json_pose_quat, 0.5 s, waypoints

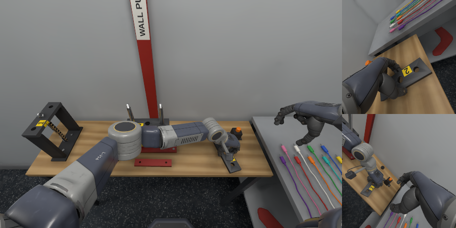R 374 -366 1050, 0 1 -100, 97 26 0, 63, tips 15 8 124, 24 86 126, 7 86 126, -10 40 66, -22 39 59. L 443 -266 776, -1 -1 -100, -26 97 -1, 49, tips 15 -14 125, 24 -77 126, 7 -78 126, -10 -42 56, -22 -41 51. Base. Head 0 48. Camera 113 -4 1416, 67 0 -74, 0 -100 0
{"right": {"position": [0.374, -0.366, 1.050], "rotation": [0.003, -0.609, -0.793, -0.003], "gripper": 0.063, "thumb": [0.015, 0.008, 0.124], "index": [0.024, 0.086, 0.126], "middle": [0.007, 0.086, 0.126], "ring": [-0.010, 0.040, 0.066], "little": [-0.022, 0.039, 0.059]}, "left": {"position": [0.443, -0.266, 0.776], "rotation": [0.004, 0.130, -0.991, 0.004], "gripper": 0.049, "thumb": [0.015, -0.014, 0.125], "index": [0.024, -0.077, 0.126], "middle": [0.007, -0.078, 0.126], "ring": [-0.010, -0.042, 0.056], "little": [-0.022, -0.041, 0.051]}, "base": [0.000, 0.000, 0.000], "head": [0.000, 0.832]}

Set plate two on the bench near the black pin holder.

{"right": {"gripper": 0.067, "thumb": [0.015, 0.006, 0.124], "index": [0.024, 0.088, 0.126], "middle": [0.007, 0.089, 0.126], "little": [-0.021, 0.039, 0.059]}, "left": {"position": [0.445, -0.265, 0.774], "rotation": [0.001, 0.132, -0.991, 0.007], "gripper": 0.035, "thumb": [0.015, -0.019, 0.124], "index": [0.024, -0.076, 0.125], "middle": [0.007, -0.076, 0.125], "little": [-0.021, -0.041, 0.051]}, "head": [0.002, 0.832]}
